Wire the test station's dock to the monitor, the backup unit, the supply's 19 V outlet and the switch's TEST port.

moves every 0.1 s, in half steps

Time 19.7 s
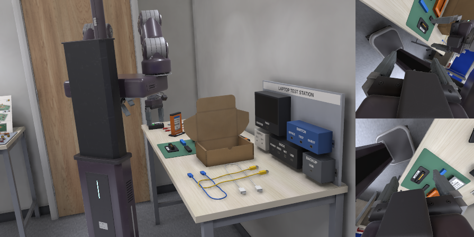C513 R461597667500600496551504586094e463471665 L426582691548574453536435433094e397471713

R486484488507450512500 L507504482517546490500
R487484482507452512500 L504506485517546490500
R487484482506452515500e511486484 L503506488514546489500e519500498
R487482480504452515500e514486495 L504506485513546488500
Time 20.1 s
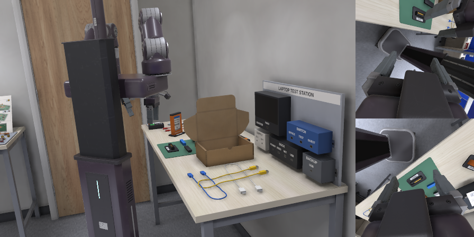C513 R458594664491600499517503599094e464468662 L427584688537576447505441419094e403471712

R488480477504452515500 L504506485513544488500
R488482477502452516500 L501506484513544488500
R488482477499452516500 L498506484513544488500
R489482478498452514500 L495504484512542489500
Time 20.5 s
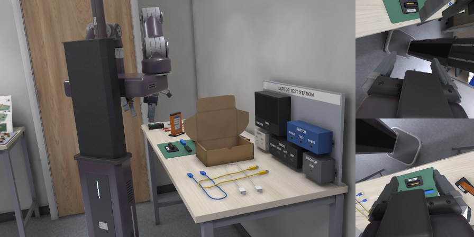C513 R456590660481598494480502598094e466465663 L427586685526579444473450418094e409471711

R489482478496452515500 L494504482512542489500
R488482477496452515500 L493504480510544487500
R488482474495452514500 L492504479510542487500
R488480474492450513500 L492504479508542487500
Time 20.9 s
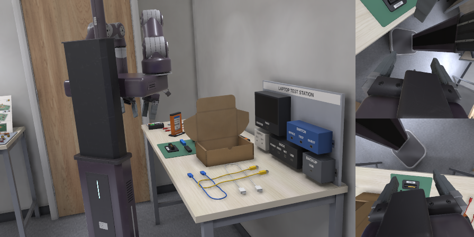C513 R453586655476596483447501585094e467462667 L426587682516581443444460428094e414471709

R491480474492452513500 L489504478508542487500
R492482476492454513500 L487506480507542490500
R492484476491456512500 L486506478507542490500
R493484478490460510500 L485504476509542488500
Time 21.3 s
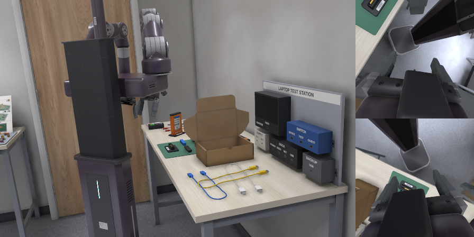C513 R451583651476592469421500562094e466461670 L423588678505583445420470448094e418471706

R493486480490464507500 L484504475509542488500
R497488482494470505500 L484504475507542490500
R498490487494474505500 L485504476507542490500
R499492488495480504500 L485504476506542488500
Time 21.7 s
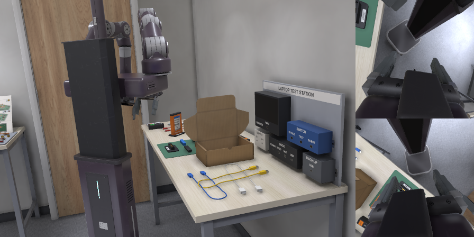C513 R450580648480589459410500544094e463460670 L420590673495586449406479474094e422471703

R500494490496486501500 L485504476503540488500
R500496493498492501500 L485504476503540488500
L485504476502542489500
R499498498500500500500 L486504478500540487500
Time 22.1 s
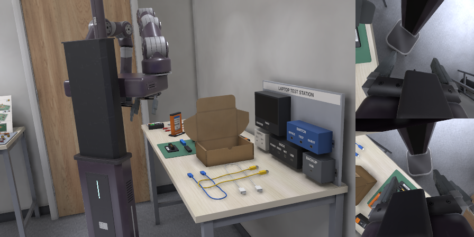C513 R450580647482589457408500539094e462460670 L417591668488588453401488504094e426471699

L488504477499538488500
L487504480499534488500
L490502483498530491500
L492502486500524493500
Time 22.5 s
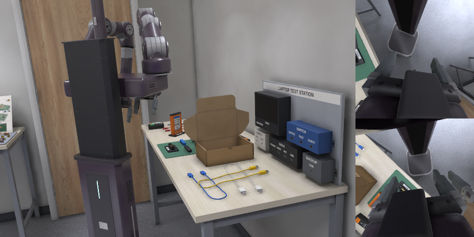C513 R450580647482588457408500539094e462460670 L414592665484588456404496528094e428472696

L492500486498522494500
L494500489498518494500
L496500491498512497500
L498500494499506498500
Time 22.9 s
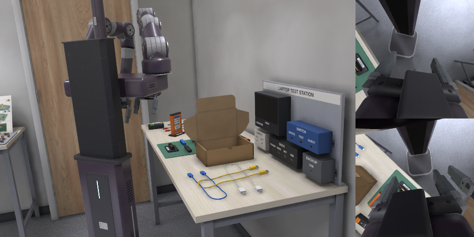C513 R450580647482588457408500539094e462460670 L413592663482588457408500539094e429472694

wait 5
R499498498
hold
hold
R499500498
hold
B501502498
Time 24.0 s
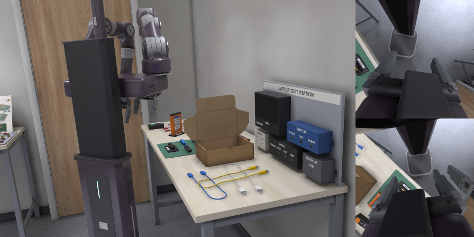C513 R450580647482588457408500539094e461460670 L413592663482588457408500539094e429472694

B506506491
B513512480
B520519469
B526525460
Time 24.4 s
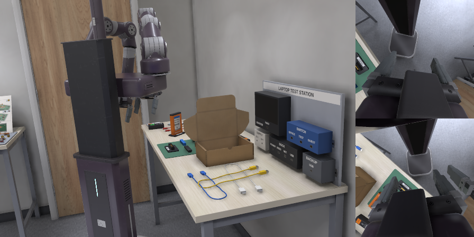C513 R450580651480589459410500544094e462460675 L414592669479588458410500544094e431472700

B532531451
B537536442
B541539436
B546542430
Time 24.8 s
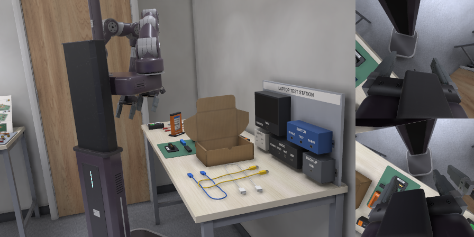C513 R450580668473589462419500558094e467460688 L418592691473588462419500558094e440472718

B549544426
B552547422
B552547421
B552547421
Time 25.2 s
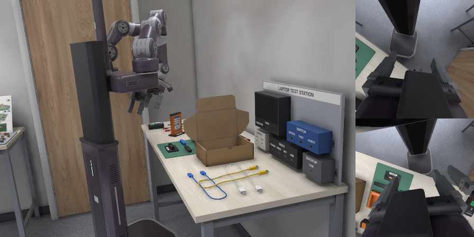C513 R455580687466589468432500573094e476460705 L428592716466588468432500573094e458472741

B551546423
B550545425
B546542429
B542539435
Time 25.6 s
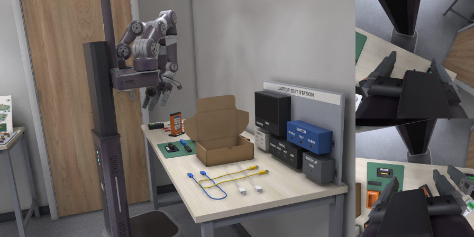C513 R466580709459588477452500588094e490460719 L447592743459588477452500588094e479472758

B537535442
B533531450
B526526459
B519519469
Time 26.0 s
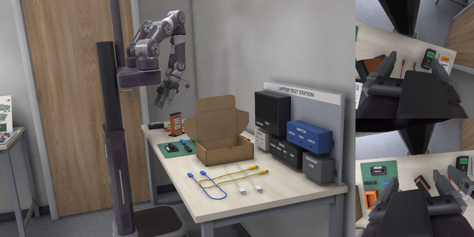C513 R475580719456588483465500594094e500459727 L461592756456588483465500594094e495472767

B513513479
B507506490
hold
hold
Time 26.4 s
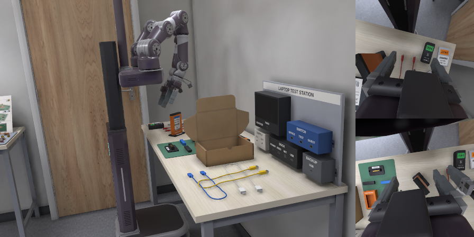C513 R478580723456588486470500595094e503459729 L466592760455588486470500595094e500472768

hold
hold
hold
R500504500500500500492 L504516502500500500489
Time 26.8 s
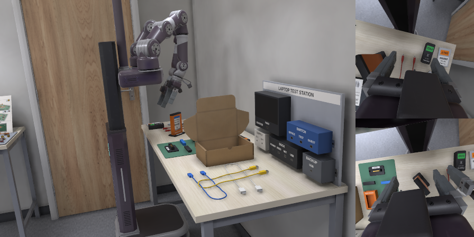C513 R478580722456588486470500595094e503460728 L466592760455588486470500595094e500473769

R499510498500500500483 L505534504500500500470
R500514500 L509552506
R500516500500500500489 L512562506500500500485
R500516500 L513572508
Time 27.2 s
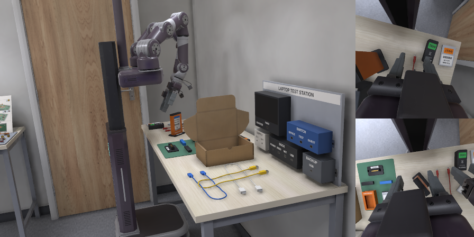C513 R478582723455588486470500595066e504463730 L468601761455588486470500595051e504483770

R498516501500500500490 L513576508500500497494
R498516501 L508574504
R500516500500500500493 L504566502
R500514500 L503558500
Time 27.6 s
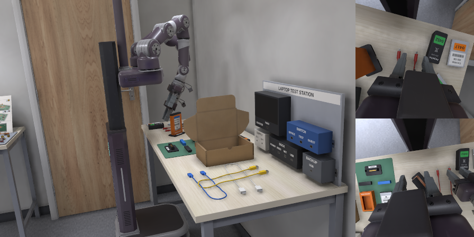C513 R479586723455588485470500595049e505466731 L470617763455588486470500595043e506499772

R499512498500500500494 L502550499
R500510500 L500540500
R500510500502500499495 L500532500
R500508500 L500522500
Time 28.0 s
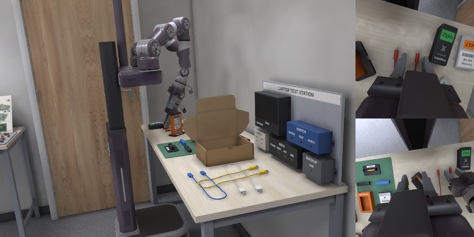C513 R479589723455588486470500595038e506469732 L470628763455588486470500595043e506509772

R499506498 L499512498
R499504498 L499508498
L499508498500498500500
L499508498
